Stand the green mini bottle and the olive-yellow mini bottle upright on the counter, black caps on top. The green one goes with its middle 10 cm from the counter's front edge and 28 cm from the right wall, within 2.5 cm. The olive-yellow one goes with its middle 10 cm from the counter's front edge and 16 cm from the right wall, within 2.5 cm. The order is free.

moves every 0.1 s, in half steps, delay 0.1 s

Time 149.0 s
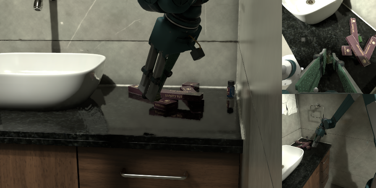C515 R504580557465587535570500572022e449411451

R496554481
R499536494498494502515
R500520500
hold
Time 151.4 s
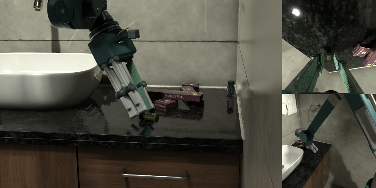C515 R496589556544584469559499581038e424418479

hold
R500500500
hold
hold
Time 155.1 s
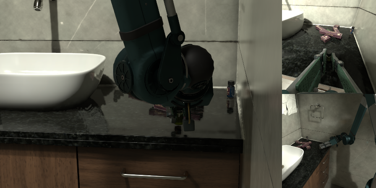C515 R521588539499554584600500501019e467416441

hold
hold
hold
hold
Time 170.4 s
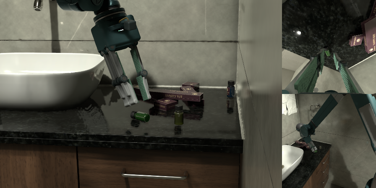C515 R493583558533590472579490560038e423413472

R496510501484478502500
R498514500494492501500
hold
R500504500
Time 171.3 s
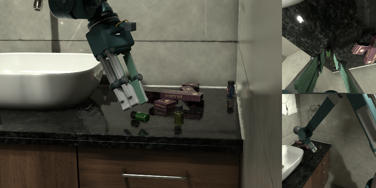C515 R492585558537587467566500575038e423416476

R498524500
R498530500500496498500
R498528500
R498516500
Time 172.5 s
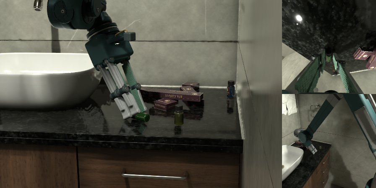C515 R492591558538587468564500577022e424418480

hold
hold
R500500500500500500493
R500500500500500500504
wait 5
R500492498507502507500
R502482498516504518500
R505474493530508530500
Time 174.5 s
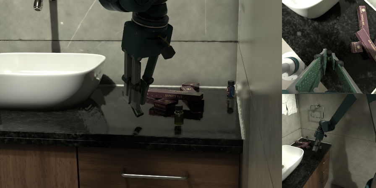C515 R493583553480593532581497558019e437404447

R501508476555516538500
R503512476552512533500
R503516480547508529500
R502522486530502520500
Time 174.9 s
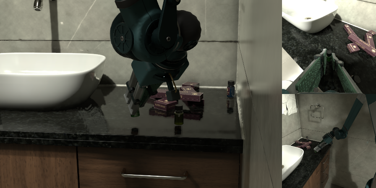C515 R494585548467564569589498545019e456411445

R501524494511498510500
R500516498501498504500
hold
hold
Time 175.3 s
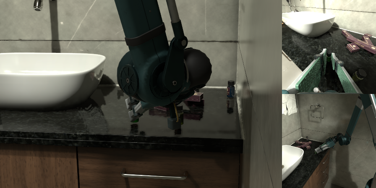C515 R494589546462550578590500543019e469421449

hold
R498500500500500500525
hold
hold
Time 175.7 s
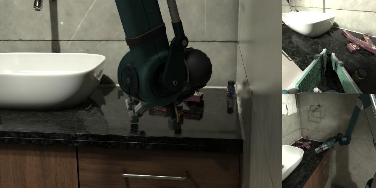C515 R494589546462550578590500544019e468421448

hold
hold
hold
hold
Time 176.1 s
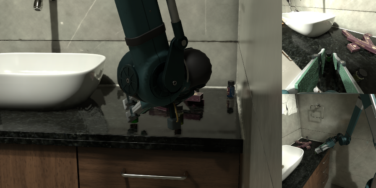C515 R494589546462550578590500544041e468421448

hold
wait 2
R508484487
R514466474498500500516
R514448468493500495500
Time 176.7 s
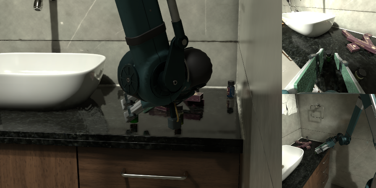C515 R495588545462550578590500544044e468420447

R514436472485500492500
R512430471481500491500
R509432479477502489500
R506434487476502487500
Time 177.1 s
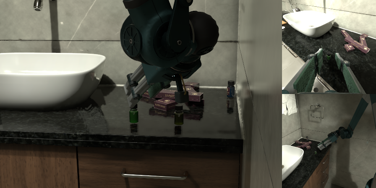C515 R498574538464560572590501544059e453407436

R501450492483502490500
R503472496491502493500
R502490500
R500498500
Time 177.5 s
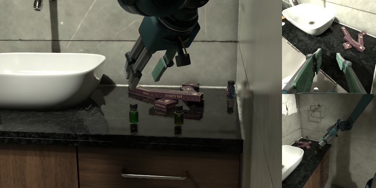C515 R499563535469572562590500544060e437398427

hold
hold
hold
hold
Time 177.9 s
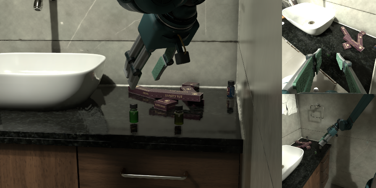C515 R499563535470572563590500544060e437398427

hold
hold
hold
hold
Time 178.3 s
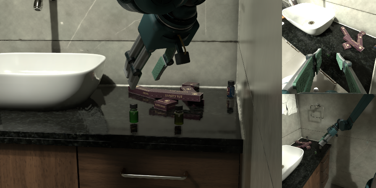C515 R499563535470572563590500544060e437398427

hold
hold
hold
hold
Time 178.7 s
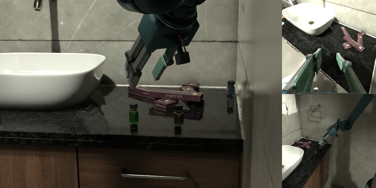C515 R499563535470572563590500544060e437398427

done
